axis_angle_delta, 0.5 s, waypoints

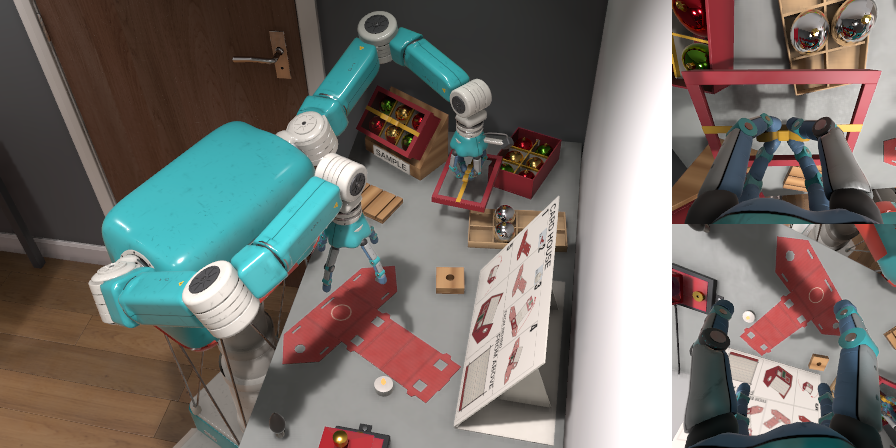R 351 38 267, 0 0 -100, 0 100 0, 126, tips 0 -73 123, 72 0 123, 0 72 123, -72 0 123. L 309 524 113, 0 0 -100, 89 -47 0, 15, tips 0 13 123, 13 0 123, 0 -15 122, -14 0 123. Base. Camera 1026 -685 1341, -50 51 -70, 78 62 -9

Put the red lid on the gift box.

right position: 0.0 0.0 0.0
left position: 3.8 14.0 -0.6; rotation: 0.05 0.04 -1.00 9.0; gripper: 0.0; thumb: 0.0 -1.6 -0.9; index: -2.2 0.0 -1.3; middle: 0.0 1.9 -1.1; ring: 2.2 0.0 -1.3
base: 0.0 0.0 0.0
